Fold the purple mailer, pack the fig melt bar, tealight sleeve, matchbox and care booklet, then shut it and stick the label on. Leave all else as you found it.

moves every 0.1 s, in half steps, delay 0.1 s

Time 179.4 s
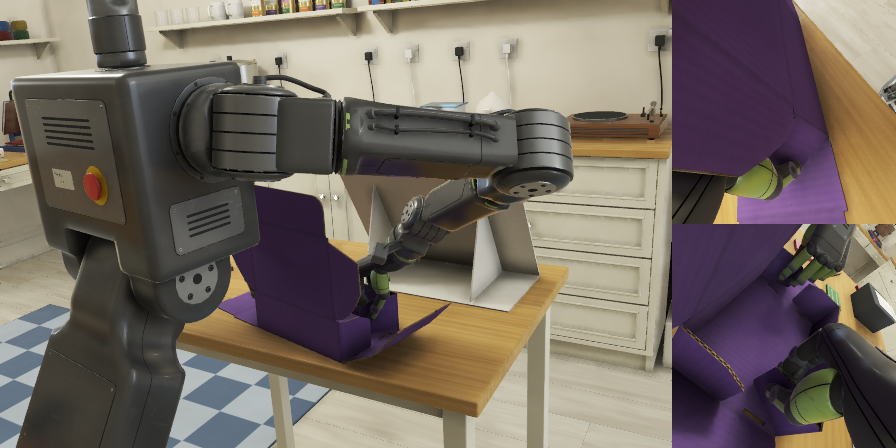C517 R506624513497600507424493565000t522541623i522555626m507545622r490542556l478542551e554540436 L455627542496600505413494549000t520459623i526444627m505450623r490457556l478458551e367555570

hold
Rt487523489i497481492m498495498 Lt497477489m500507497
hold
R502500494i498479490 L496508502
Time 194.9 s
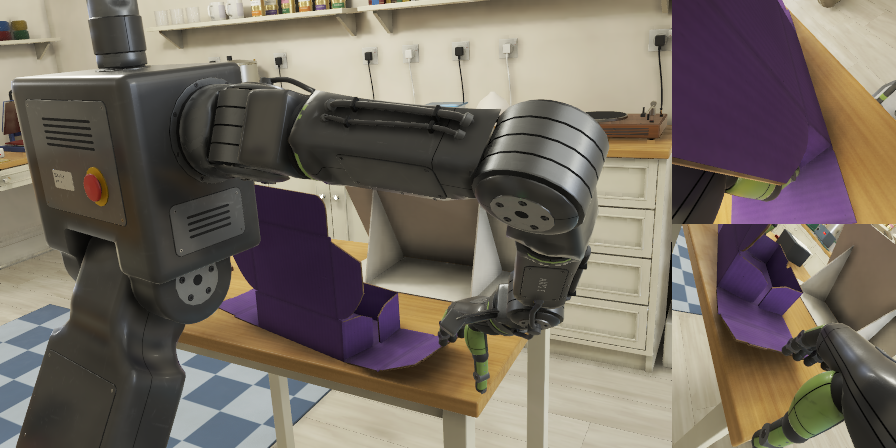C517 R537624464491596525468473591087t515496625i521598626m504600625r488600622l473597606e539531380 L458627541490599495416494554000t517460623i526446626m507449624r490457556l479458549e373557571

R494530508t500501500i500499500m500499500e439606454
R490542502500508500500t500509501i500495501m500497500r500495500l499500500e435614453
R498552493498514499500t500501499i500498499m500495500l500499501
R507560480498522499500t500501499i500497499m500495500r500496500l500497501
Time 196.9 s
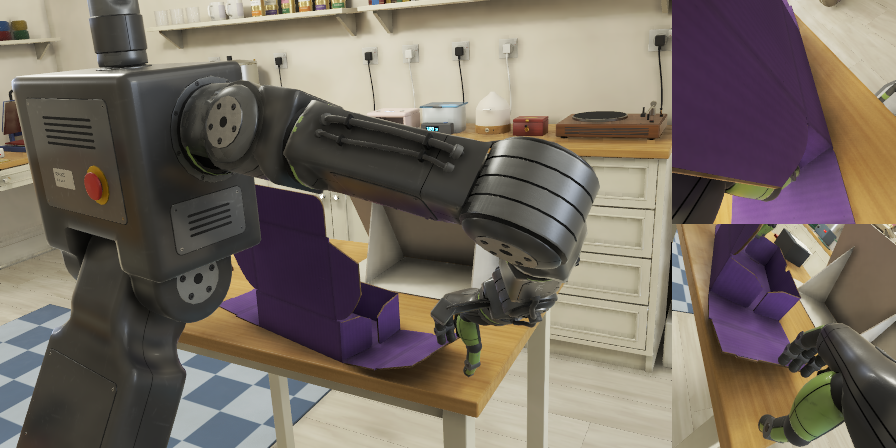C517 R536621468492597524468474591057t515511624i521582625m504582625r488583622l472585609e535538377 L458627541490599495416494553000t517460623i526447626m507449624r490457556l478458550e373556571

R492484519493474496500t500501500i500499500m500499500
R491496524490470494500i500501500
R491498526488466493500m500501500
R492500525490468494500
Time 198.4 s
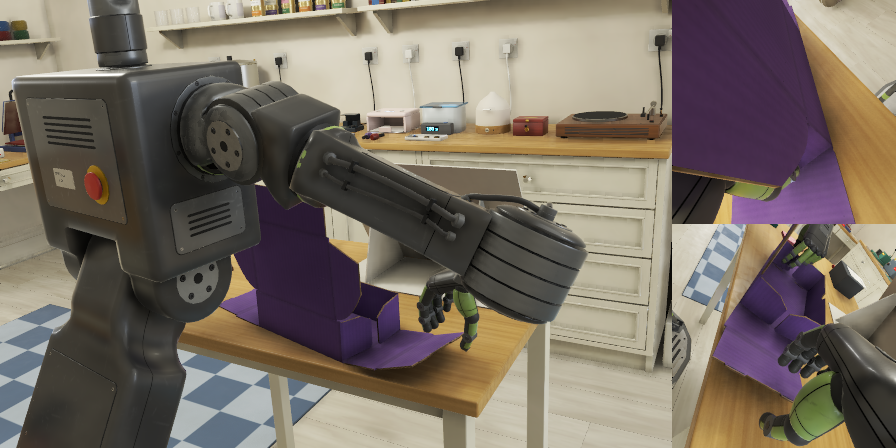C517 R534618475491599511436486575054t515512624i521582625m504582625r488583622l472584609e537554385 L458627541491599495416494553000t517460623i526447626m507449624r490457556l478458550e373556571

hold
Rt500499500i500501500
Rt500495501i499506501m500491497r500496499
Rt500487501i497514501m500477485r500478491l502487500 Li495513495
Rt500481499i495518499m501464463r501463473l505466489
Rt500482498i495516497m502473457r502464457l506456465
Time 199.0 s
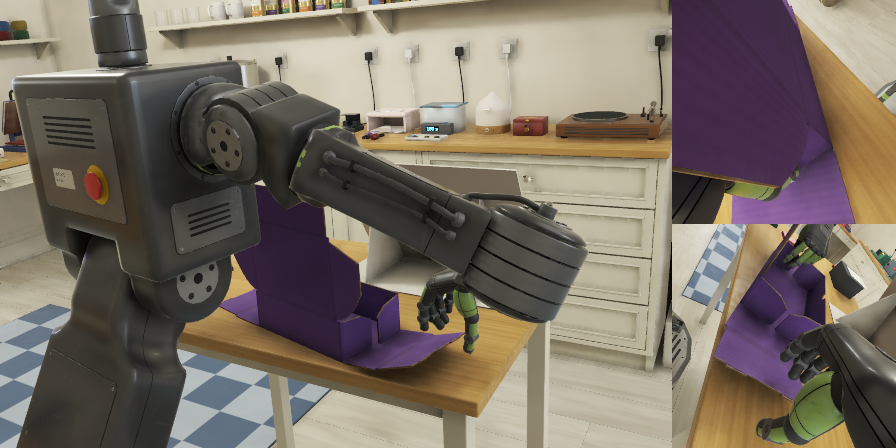C517 R534618475491599511436486575060t515503625i519593627m504564615r488567616l474576610e537554385 L458627541491599495416494553000t517460623i525446626m507449624r490457556l478458550e373556571

Rt500488498m502487468r502481459l504472455 Li496514494m498510494
Ri499505499r501495476l501490467
Rm500500495 Lm500509496
Rr500500495l500501494 Li495512495m502504499
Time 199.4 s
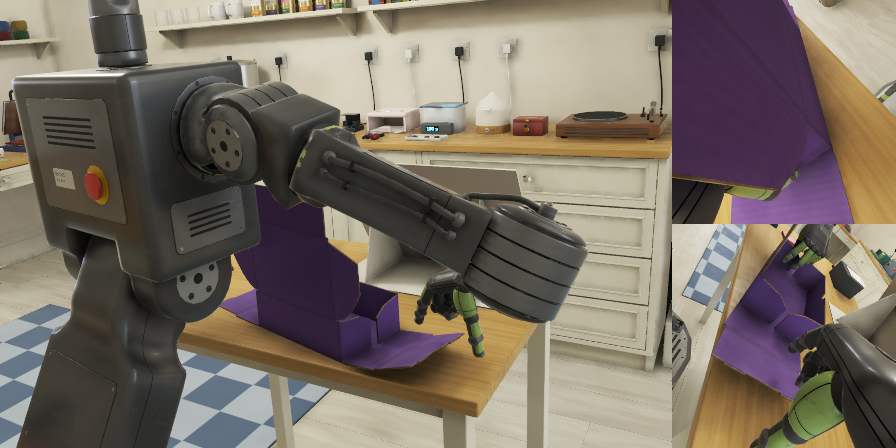C517 R534618475491599511436486575071t515488623i515606624m506543576r490540571l478538564e537554385 L458627541490599495416494553000t516460623i526447626m503449623r490457556l478458550e373556571

Rr500501496 Lm502505498
Rt500502501i500497501l501500498 Li496513495m500510495
R497500500l501500499 Li496515493m499511494
R494502500i499496501 L496502499
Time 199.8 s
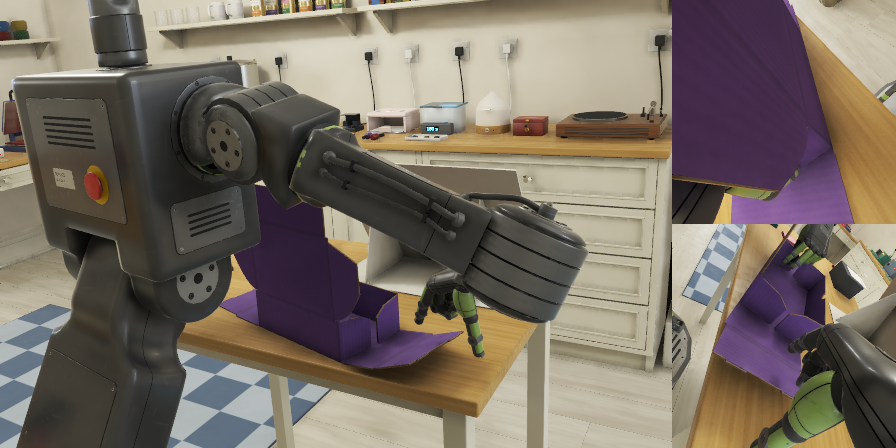C517 R534618475491599511436486575070t515489623i515604624m506544574r490540566l479539560e537554385 L458627541490599495416494553000t516459623i525446626m506448625r490457556l478458550e373556571

R494502500t501503501i500495502 L496504499i495513494
R494502500t500503501i500496501 Li496514494m502507496
R494504500t500504501i500494501 L497502500i496515494m502506497
R494504500500502500500t500501500i500502499 Lm502508496
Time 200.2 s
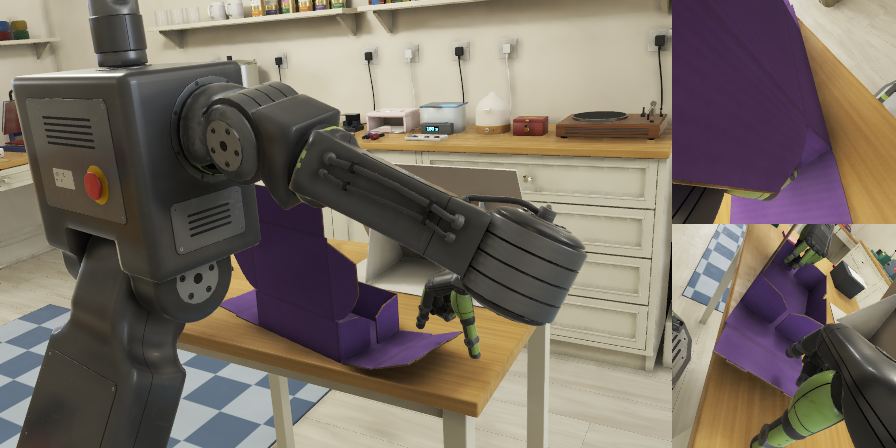C517 R533619475491599511436486575063t515492624i515597626m506544574r490540566l479539560e536554385 L458627541490599495416495553000t515459623i524446626m505447624r490457556l478458550e373556571

R494502500t500504500i500502499 Lm500511495
R494502500i500504498
R494504500t500504500 Lm499512494
R494504500t500504500i500501498
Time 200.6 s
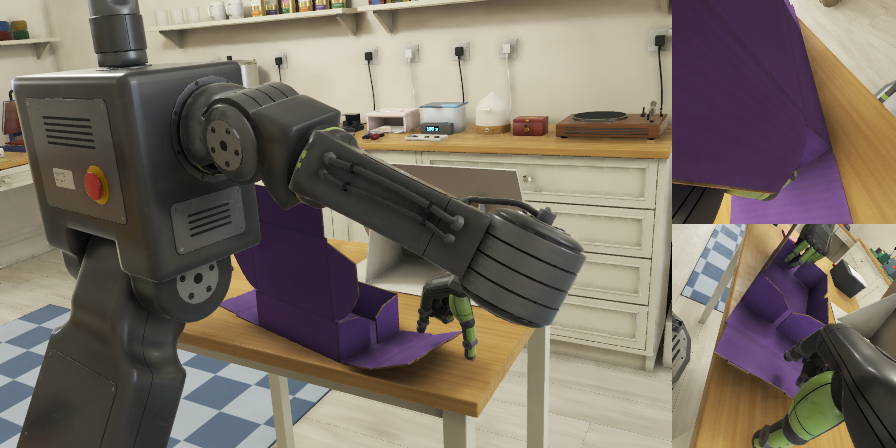C517 R532620475492599511436486576057t515496625i515593627m506544574r490541566l479539560e536555385 L458627541490599495416495553000t515459623i524446626m505448624r490457556l478458550e373556571

R494504500t500504500i500497498 Lm500510494
R494502500500502500500t500504500i500503499 Lm501509495
R494502500t500504500i500510499
R494502500t500504498
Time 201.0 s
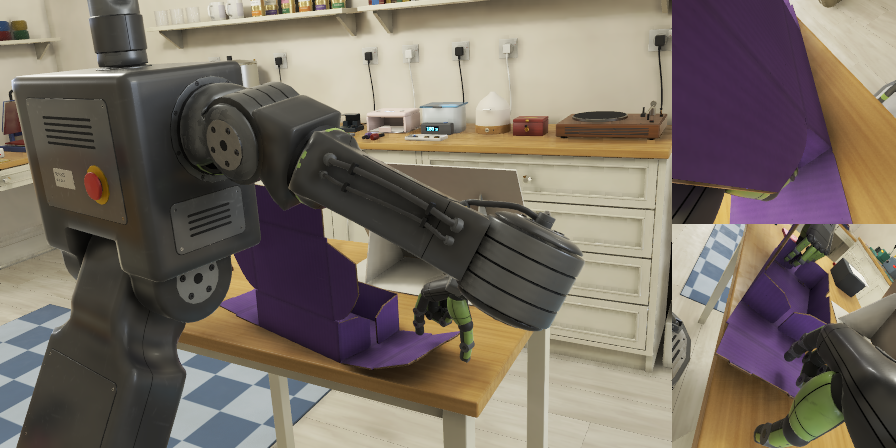C517 R531621476491599511437486576053t515502625i515595626m506544574r490541566l479539560e536555385 L458627541490599495416494553000t515459623i524446626m505448624r490457556l478458550e373556571

R494504500t500504496 Lm500511494
Rt500505493
R497502500t500503493
R496502502t500503494
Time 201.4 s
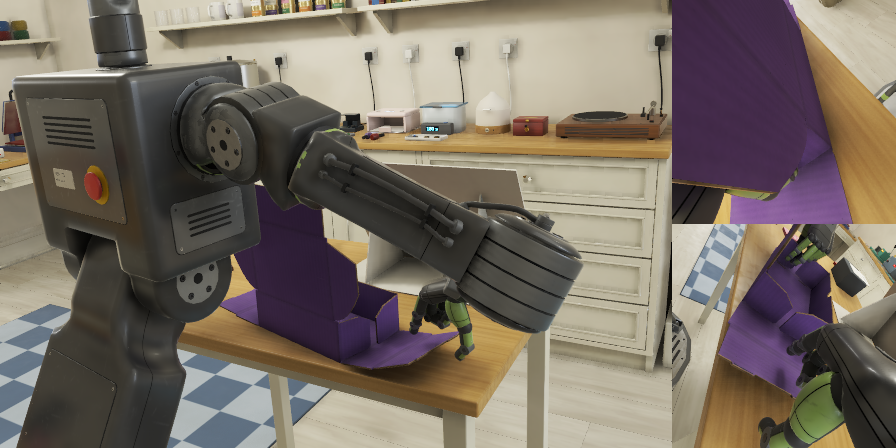C517 R531622476491599511437486576050t515508619i515602625m506544574r490540566l479539560e536556385 L458627541490599495416495553000t515459623i524446626m506448624r490457556l478458550e373556571

R494504500500502500500t500505494i500497501
R494504500t500508499i500488503m500500498r500500498l500500499
R494502500t500504495i500493500m501500500r500499500l500499500
R496502502t501503493i500492499m500500501l500500501
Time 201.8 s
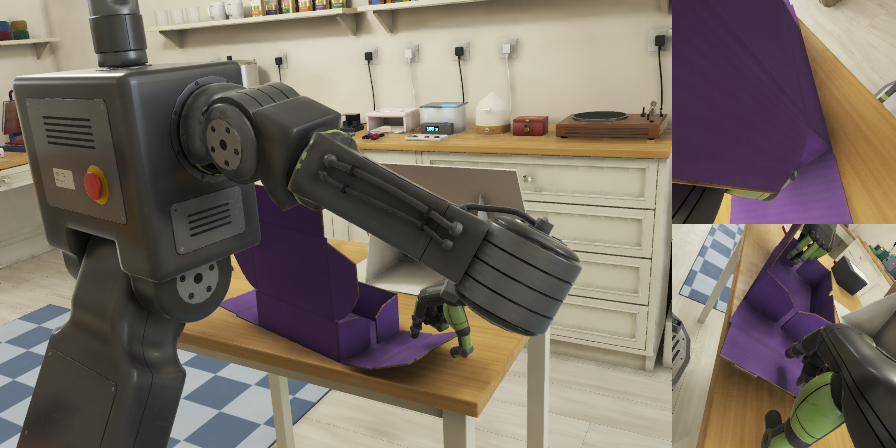C517 R530623476492599511438486577039t515515614i515595627m506544573r490540565l479539559e535557385 L458627541490599495416495553000t515459623i524446626m506448624r490457556l478458550e373556571

R496518502i500495495m500500501r500500501l500500501
R497542500t500500497i500491488
R491542508i501489483
R482526519t500504499i500493500m500500499r500500499l500500499
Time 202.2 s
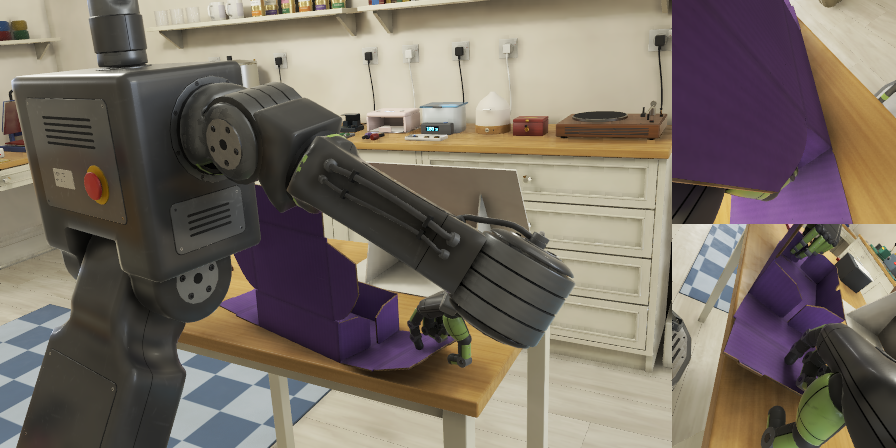C517 R529629476491599511438486577032t516516607i515583618m506544575r490540566l479539560e534560386 L458627541490599495416495553000t515459623i524446626m506448624r490457556l478458550e373556571

R475506526503500500500t500505499i500499506m500500497r500500497l500500498
R471490525504500501500t500505499i500499506l501500497
R471464525505500504500t501507499i501496500m500500497r500500497
R474438522505500504500t500503500i500496499m500500497r500501498l501501498
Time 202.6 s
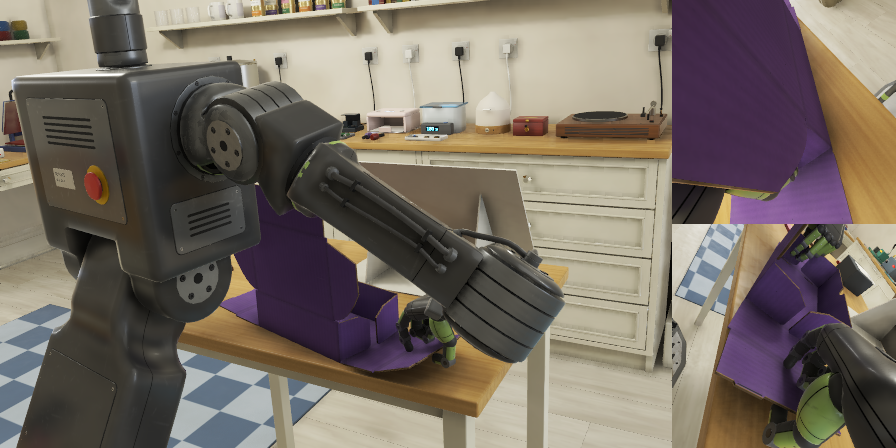C517 R524630482490599513438484577025t516521606i516579620m506544572r490540564l479539558e533565389 L458627541490599495416495553000t515459623i524446626m506448624r490457556l478458550e373556571

R474426522503500503500t500503500i500496499m500500497r500501498l500501498
R472432524t500506499r500501498
R480454517502500501500t501507498i500497499m500500498r500501498l500500498 Lt501477489m499512493
R489482507t501506498i500497499l500500499
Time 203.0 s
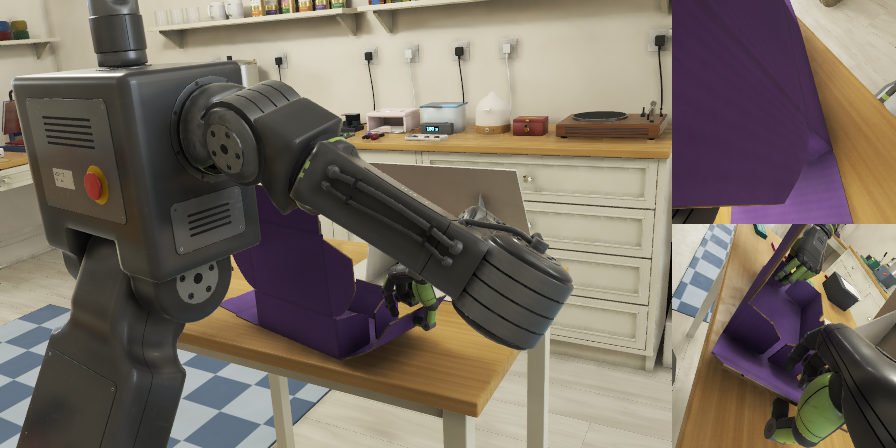C517 R519616487489598515438482576017t516527605i516574619m506544569r490541561l479540555e535562390 L458627541491599495416495553000t515459623i524447626m506448624r490457556l478458550e373556571

R497496500t501504499i501496499m500500498r500501498l500501499
Rt499491502i499512499m500500501r500500501l500500501 Lm501509495
Rt497484503i499508492m500500506r500499506l500499505 Lm502508496
Rt498484502
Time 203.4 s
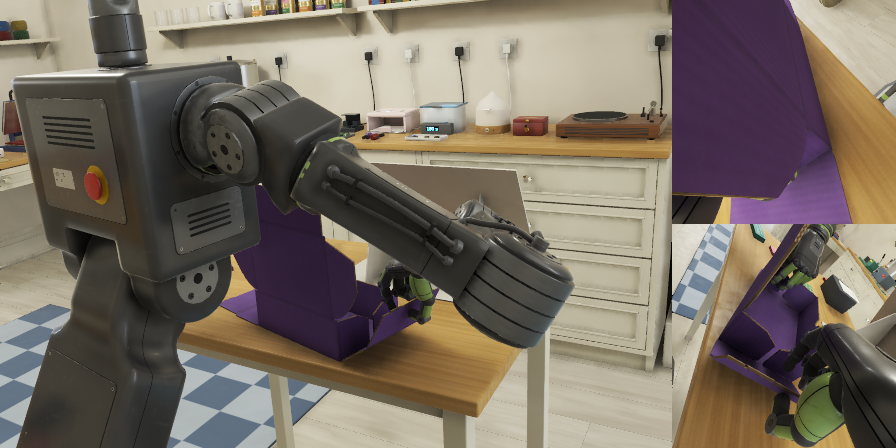C517 R519615488488598515438481576020t516526606i516578617m506544568r490541561l478540555e536562391 L458627541491599495416495553000t515460623i523447626m505448624r490457556l478458550e373556571

Rt500493500i501499492m500500505r500499503l501499503 Lm500511494
Rt501499500i501499496r500500501 Lm499513493
R497496500
R485486508500502500500 L497504500
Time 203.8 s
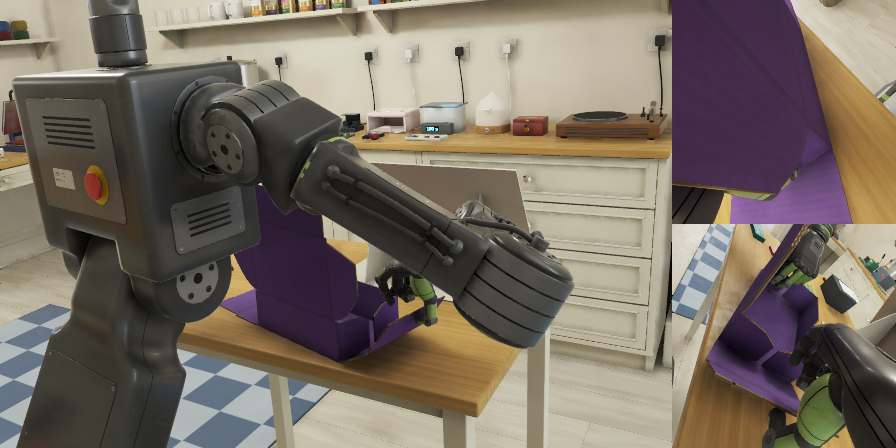C517 R519615488488598515438481576030t516515607i516578607m506544574r490540565l479539559e536562391 L458627541491599495416495553000t515460623i524447626m508448624r490457556l478458550e373556571

R470472520 L497506500m497515491
R460464532500502500500
R452462541500502500500t501501500 L497506500m498513492
R450466547 Lt502476489m501509495
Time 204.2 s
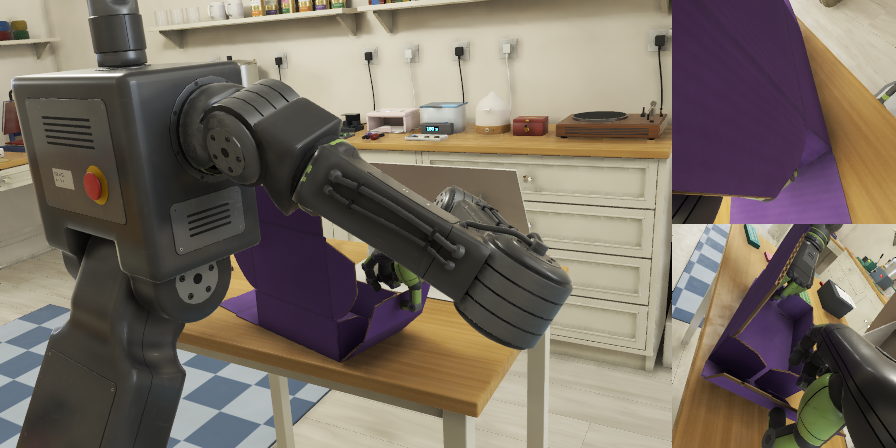C517 R512609493489598515439481577030t516515607i516578607m506544574r490541566l479539559e536564394 L458627541491599495416495553000t514460623i523447626m504449624r490457556l478458550e373556571

R449472551 Lm501507497
R454482548 Lm501509496
R461490540 Lm499511493
R489496509t500501499
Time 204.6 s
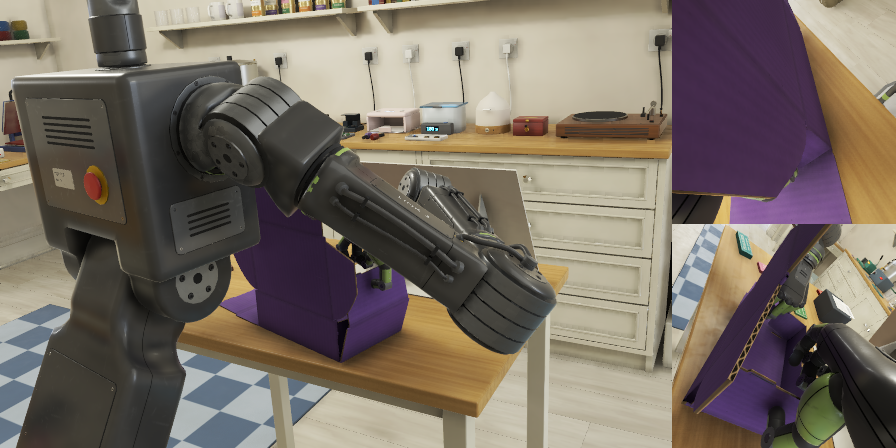C517 R502604504489598515440481577030t516516607i516578607m506544574r490541566l479539559e537572405 L458627541491599495416495553000t515460623i523447626m506448624r490457556l478458550e373556571

R523502472
R547512448t499500499 Lm500510494
R556520440
R557508438t499499500
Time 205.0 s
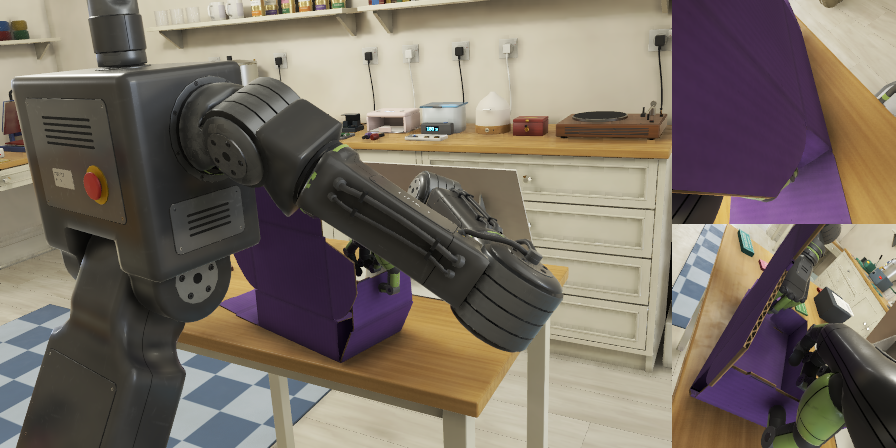C517 R508606497489598515440481577029t516517607i516578607m506544574r490541566l479539559e537569401 L458627541491599495416495553000t515460623i523447626m507448624r490457556l478458550e373556571

R556488440 Lm498513493
R556474440
R557466438 Lm499511494
R552466442 Lt503476489m503505498
